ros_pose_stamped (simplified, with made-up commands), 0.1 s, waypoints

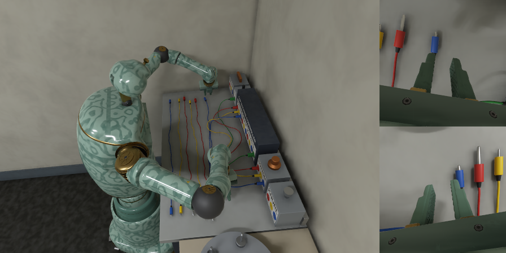R 422 -310 58, 1 -39 -92, -100 0 0, 24. L 561 421 74, 5 38 -92, 99 -14 0, 24. Base. Camera 217 -813 989, 12 72 -68, 97 -23 -7
right_pose: {position: {x: 0.4217, y: -0.3100, z: 0.0577}, orientation: {x: 0.694, y: -0.692, z: 0.142, w: 0.139}}
right_gripper: {position: 0.0244}
left_pose: {position: {x: 0.5607, y: 0.4211, z: 0.0743}, orientation: {x: -0.740, y: -0.643, z: -0.149, w: 0.129}}
left_gripper: {position: 0.0237}
base: {forward: 0.0000, left: 0.0000, turn_left: 0.000}

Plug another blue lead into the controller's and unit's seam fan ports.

right_pose: {position: {x: 0.3993, y: -0.3138, z: 0.0505}, orientation: {x: 0.654, y: -0.729, z: 0.133, w: 0.151}}
left_pose: {position: {x: 0.5522, y: 0.4421, z: 0.0535}, orientation: {x: -0.705, y: -0.681, z: -0.142, w: 0.137}}
base: {forward: 0.0005, left: 0.0000, turn_left: 0.000}
